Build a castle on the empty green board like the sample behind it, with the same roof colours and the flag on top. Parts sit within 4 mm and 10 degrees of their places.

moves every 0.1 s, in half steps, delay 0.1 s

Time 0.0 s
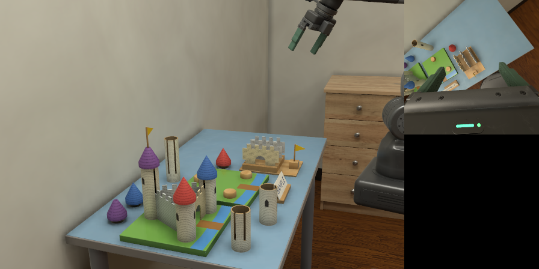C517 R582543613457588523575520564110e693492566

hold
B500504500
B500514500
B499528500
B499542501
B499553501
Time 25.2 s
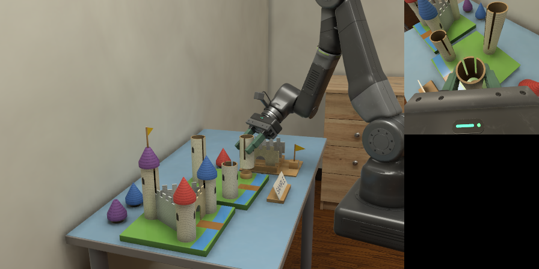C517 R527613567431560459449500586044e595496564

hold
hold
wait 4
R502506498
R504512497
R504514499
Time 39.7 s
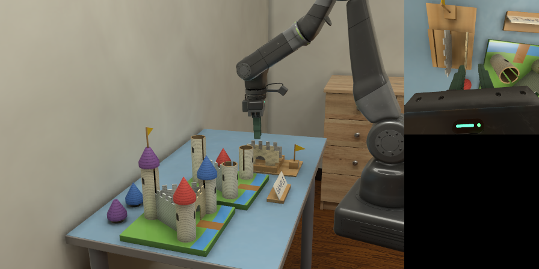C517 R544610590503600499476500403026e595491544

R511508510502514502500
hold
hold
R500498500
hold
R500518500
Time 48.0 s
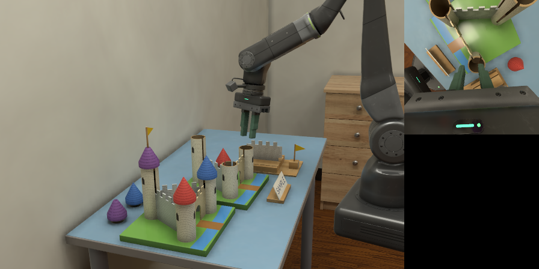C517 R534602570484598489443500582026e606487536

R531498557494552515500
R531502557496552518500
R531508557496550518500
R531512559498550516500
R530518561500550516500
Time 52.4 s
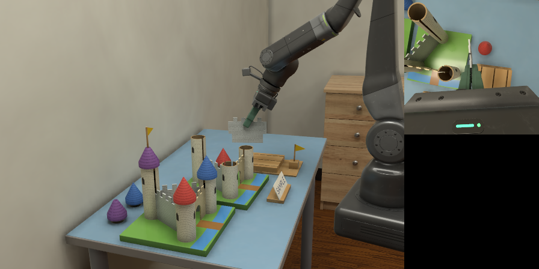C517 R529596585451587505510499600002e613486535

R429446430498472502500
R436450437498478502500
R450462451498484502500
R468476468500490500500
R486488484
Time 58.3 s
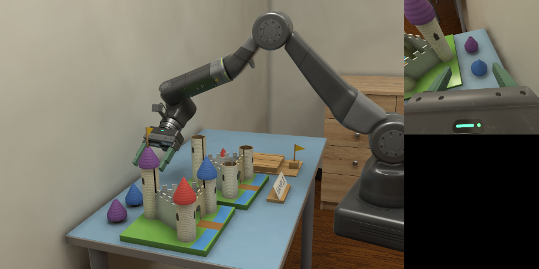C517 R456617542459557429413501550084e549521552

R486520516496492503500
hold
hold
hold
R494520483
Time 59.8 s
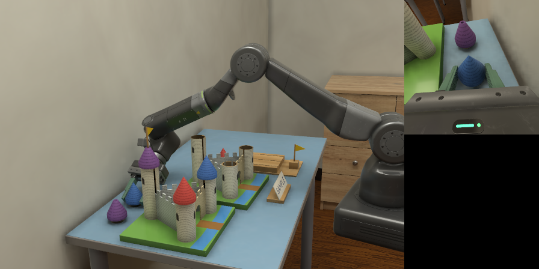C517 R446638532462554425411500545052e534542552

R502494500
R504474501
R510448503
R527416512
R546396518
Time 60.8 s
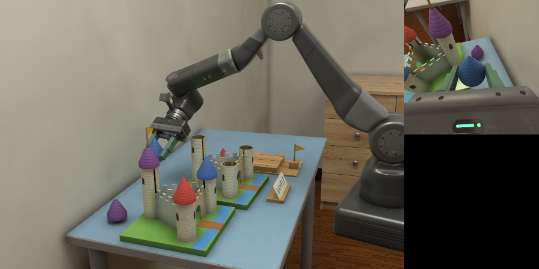C517 R464604540455554429415500553052e555515551

R605444546500526500500
R611460547500526500500
R614474549500526498500
R618488550500526498500
R618496552500528500500
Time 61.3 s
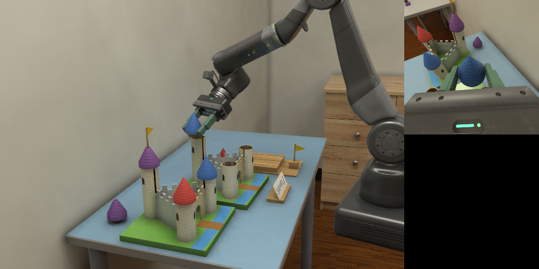C517 R493592553439554442431500572052e583496549

R618506552500526500500
R616516550500526500500
R607534546500524498500
R593546541500520498500
R563552529500514500500
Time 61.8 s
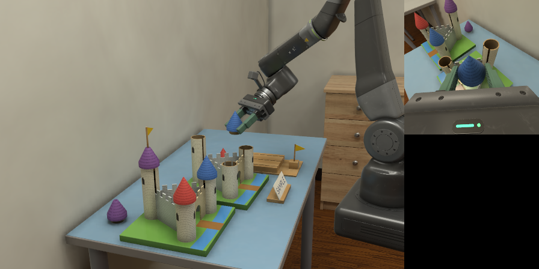C517 R525598567427554459451500587052e604489549

R532546516500508500500
R509528505
hold
hold
hold
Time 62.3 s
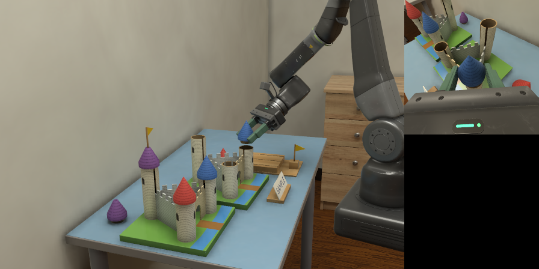C517 R529604569425554462454500589052e602491553

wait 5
R498506498500502500500
R498512500
R498514500
R500514500
R502516498
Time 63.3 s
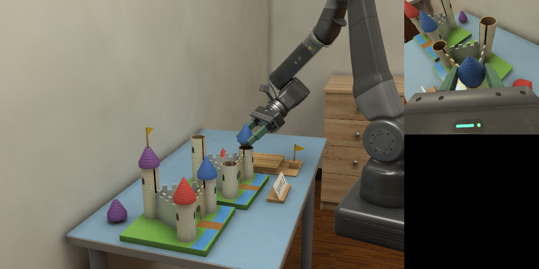C517 R529606569425554462455500589052e601491555

R502518498
R500520500
R500518500
R500512500
hold
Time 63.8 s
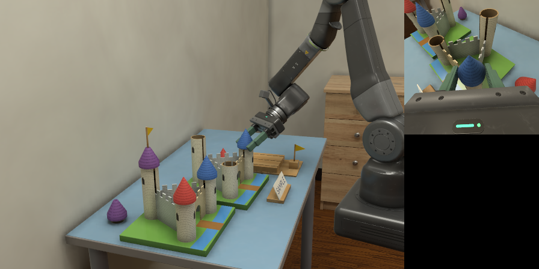C517 R529611569425554462455500589052e597494559

hold
hold
hold
hold
hold
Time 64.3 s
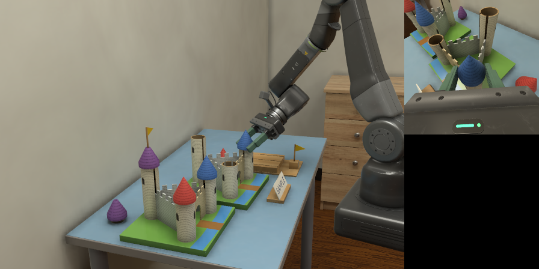C517 R529612569425554462455500589052e597494560

hold
hold
hold
hold
R500500498500500500520
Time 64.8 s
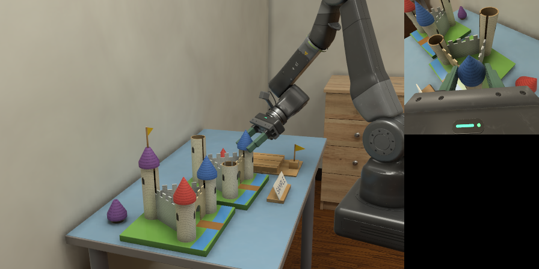C517 R529612569425554462455500589052e597494560

hold
hold
hold
hold
hold
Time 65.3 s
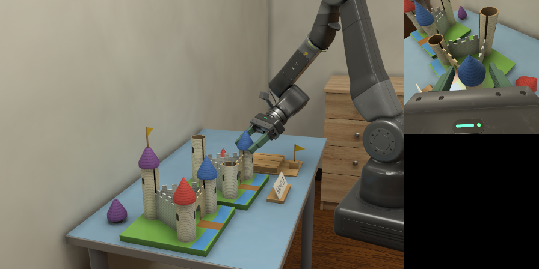C517 R529612569425554462455500589072e597494560

R502496500
R512484504
R521468509
R532450514
R538438521
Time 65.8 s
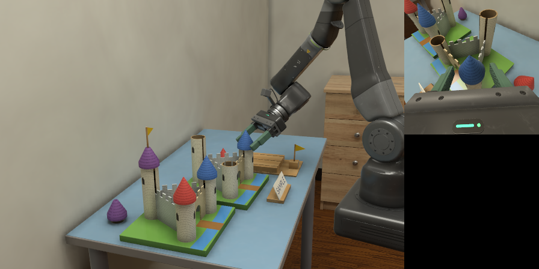C517 R531609570425554462455500589072e600492557

R524442550502496498500
R501454581502490498512
R476476604500488498500
R461500610501486496500
R460534604503484496500
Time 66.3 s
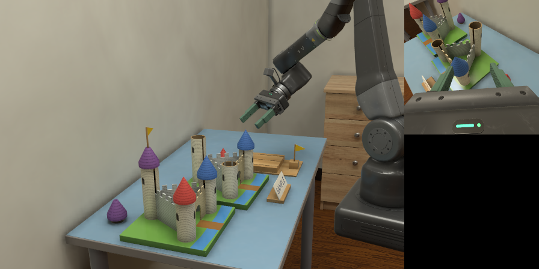C517 R534596586428555458450500587084e605491557

R464566590502486498500
R472588573502488498500
R478594558502488498500
R485578538502490498500
R491554523
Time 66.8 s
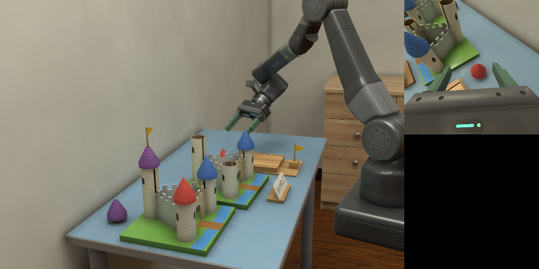C517 R525613609436558450439501579084e590507583

R497524510
R500506502502500500500
hold
hold
hold
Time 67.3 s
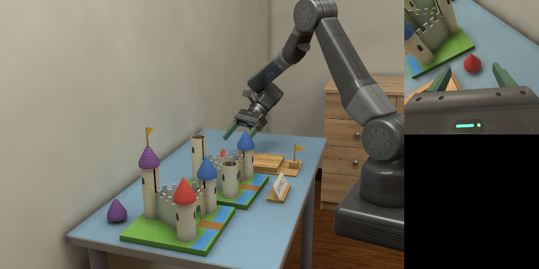C517 R524620612437558449437500578084e586513588

hold
hold
R501498496
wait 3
R485522488
R471546476
R460564466
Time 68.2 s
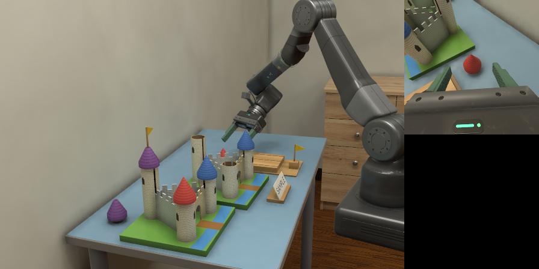C517 R522624611437558449437500578084e585513588

R458564464
R466554469
R479536479500500500490
R489518489
R495508493502500500467
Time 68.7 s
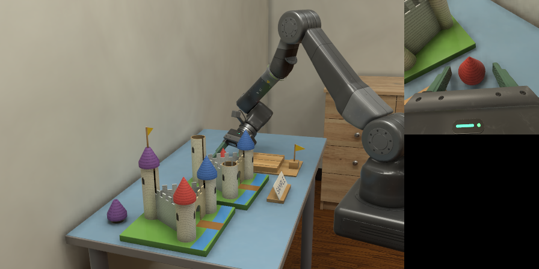C517 R513637604437558449437500578084e575522591

hold
R500500498500500500500
hold
R500496498
R500476498
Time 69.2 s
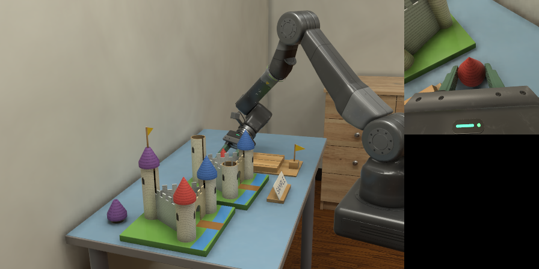C517 R513638603437558449437500578052e574523591

R501450494
R503420480
R503398464
R503388450
R502390440
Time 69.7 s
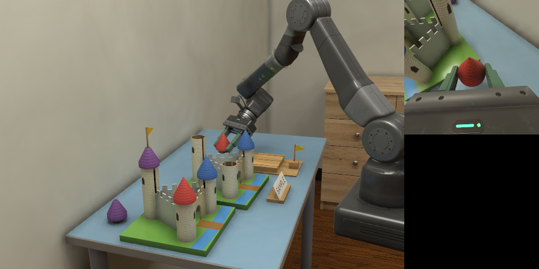C517 R513620598437559449437500578052e580512582

R504396428
R503406418
R505422404
R504440392
R505462384
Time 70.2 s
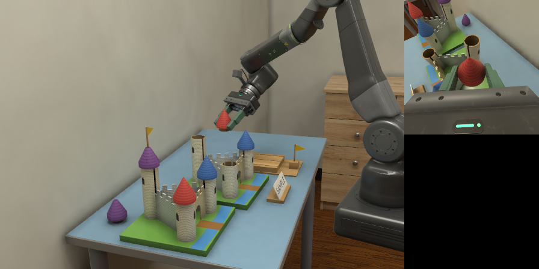C517 R513596577437559449437500578052e593495559

R504480377
R504496375
R506510378
R507532390
R504548408
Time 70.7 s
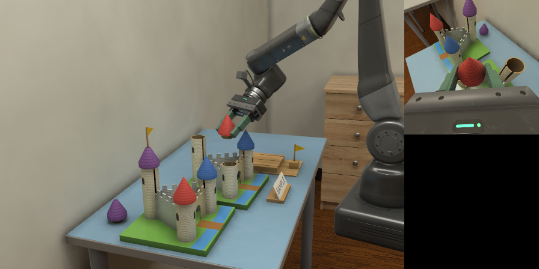C517 R514594545437559449437500578052e603488541

R502552442
R501544474
R503526494
hold
R502500500
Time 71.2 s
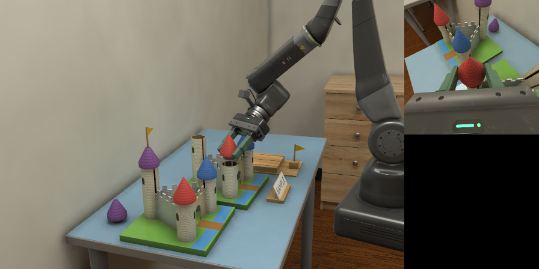C517 R515604534437559449437500578052e597490540

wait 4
R502500502
hold
hold
hold
R500504498
R500510498
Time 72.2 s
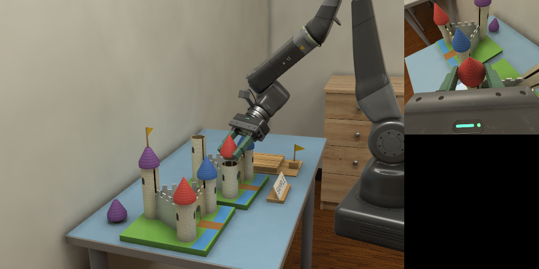C517 R515604534437559449437500578052e596490540

R500514500
R502514500
R502516500
R502518500
R500520500
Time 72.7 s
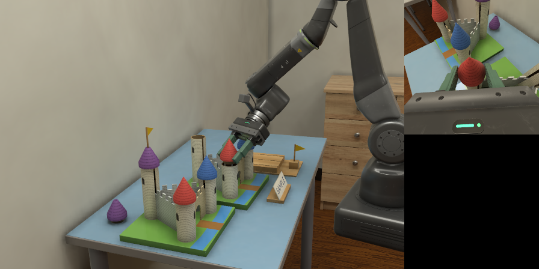C517 R515608534437559449437500578052e593491542

R500518500
R502512500
hold
hold
hold
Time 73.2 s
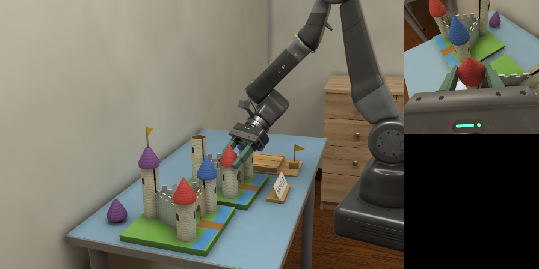C517 R515612534437558449437500578052e589493544

hold
R500500498500500500520
hold
hold
R502500500
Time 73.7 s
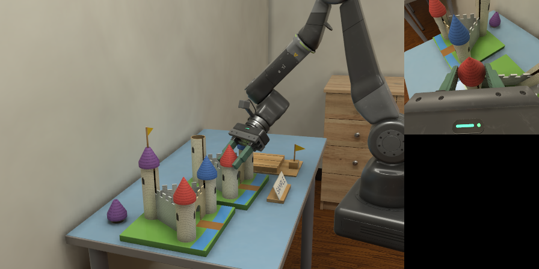C517 R515612534437558449437500578052e589493544

hold
hold
R506488503
R513472510
R524454517
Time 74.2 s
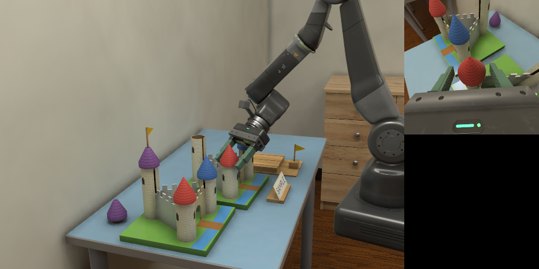C517 R515611534437558449437500578072e590492544

R531440522
R517432537500498500500
R482432556500494500500
R443444567500490500512
R411460563500488500500
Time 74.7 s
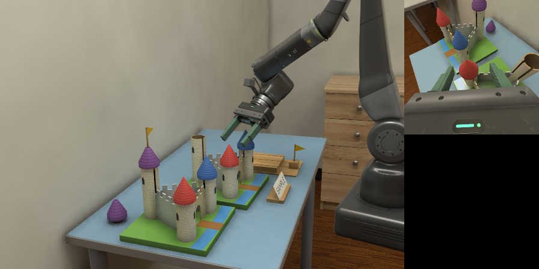C517 R518596543438558448436500576072e603488540

R391474544498488502500
R382484521498486502500
R379492500500486502500
R377494484499486504500
R379502472497486504500
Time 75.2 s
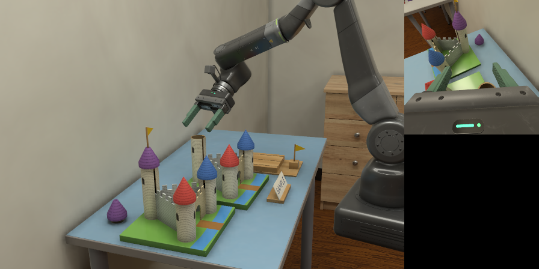C517 R490589553445558440427500568084e584496549

R384514462497484504500
R393530452497484504500
R403546443497486504500
R418564437498486502500
R433578431498486502500
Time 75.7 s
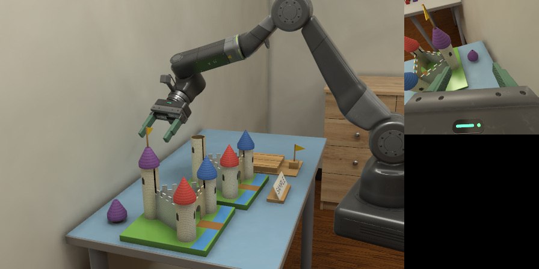C517 R460595543453556431417500556084e560511550

R447586428498488502500
R461588430498490502500
R471576442498492502500
R481554459500494502500
R491530479
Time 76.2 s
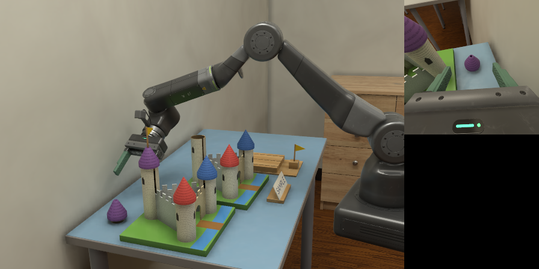C517 R445618524461554425411501546084e540531545

R499510490
hold
hold
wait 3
R504498503
hold
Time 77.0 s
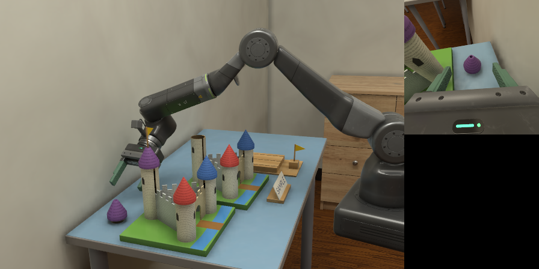C517 R444621522462554425411500546084e539532544

hold
hold
R494518483
R484542466
R478560453
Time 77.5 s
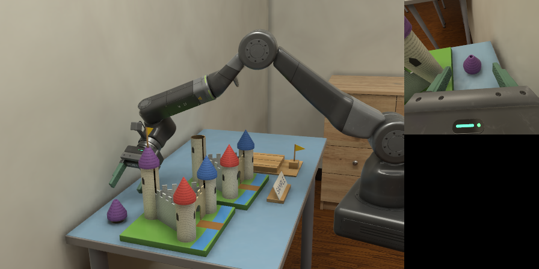C517 R443624520462554425411500546084e538533544

R476562450
R481550459
R488534472500500500490
R496516485
R499508494500500500467
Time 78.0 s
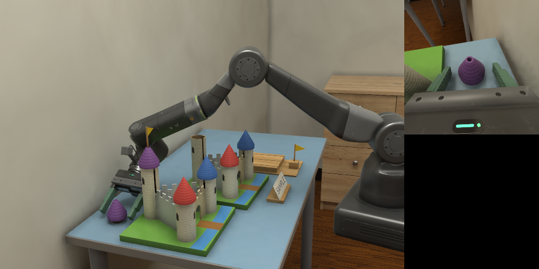C517 R438637510462554425411500546084e531543539

hold
hold
hold
R502494500
R502472502500502502500
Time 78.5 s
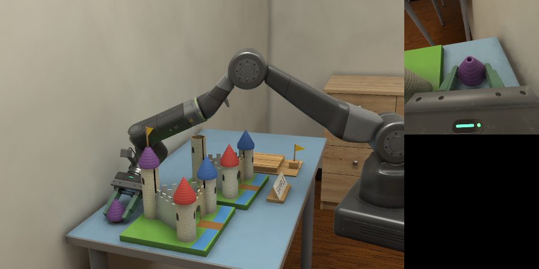C517 R438638509462555425411500546052e531544538

R501446506500504502500
R499414524500510500500
R496394542500518500500
R494382558500524500500
R495384566500526500500
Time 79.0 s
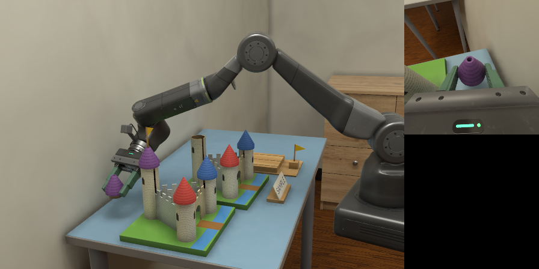C517 R437619515454554429416500554052e537533539

R500390575500526500500
R507394582500528500500
R524408590500530500500
R544424595500530500500
R565448599500530500500
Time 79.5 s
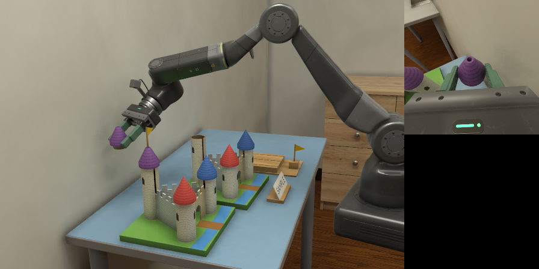C517 R439592537438554443433500574052e552516543

R582470598500530500500
R595488591500530500500
R602500582500530500500
R610508565502528500500
R617514548502526500500
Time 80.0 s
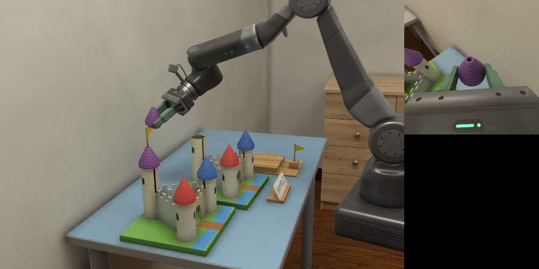C517 R463587561425554463456500590052e573501548

R620520526500524500500
R614522511500522498500
R587520499500516498500
R557514493500508500500
R529508494500504500500
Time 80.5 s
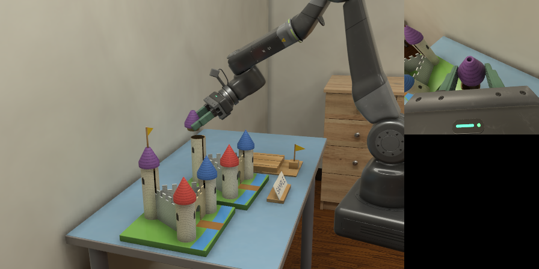C517 R490592566419554478474500596052e592492545

hold
hold
hold
hold
hold
hold
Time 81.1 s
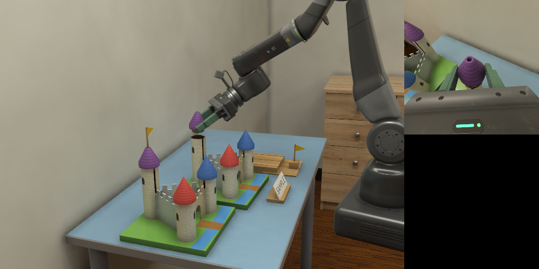C517 R492593565419554479475500597052e594491544

R500500498
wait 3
R502504500
R502510500
R502514500
R502514498
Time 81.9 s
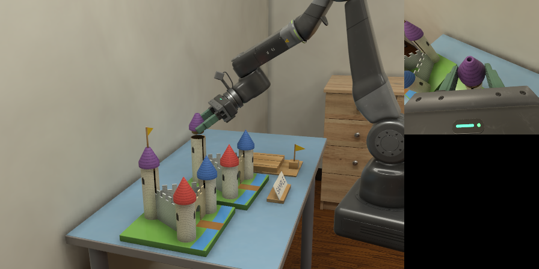C517 R492594565419554479475500597052e593491545

R502516498
R502518500
R502520500
R502518500
hold
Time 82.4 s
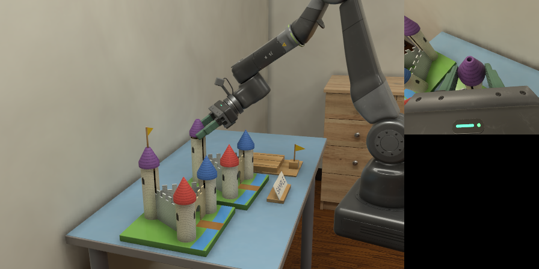C517 R492599565419554479475500597052e590493547

hold
hold
R500500498500500500520
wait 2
R502498500
hold
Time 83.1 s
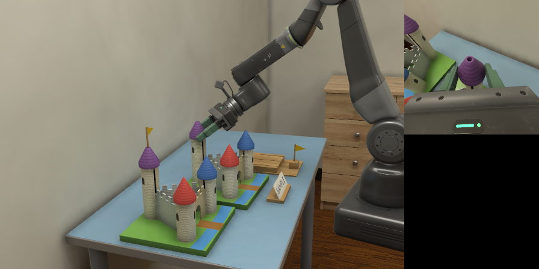C517 R492600565419554479475500597058e589493548

hold
R508490501
R518474502
R531456506
R541440509
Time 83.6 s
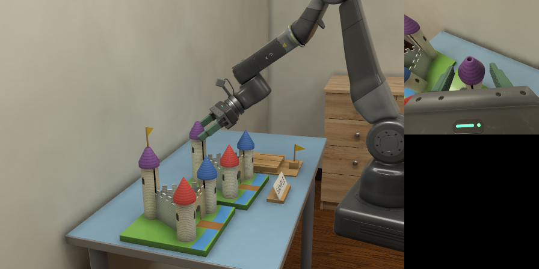C517 R493598565419554479475500597072e592492547

R559438514
R582448521
R603466528500502498460
R615484531500508498460
R621496534500516498460
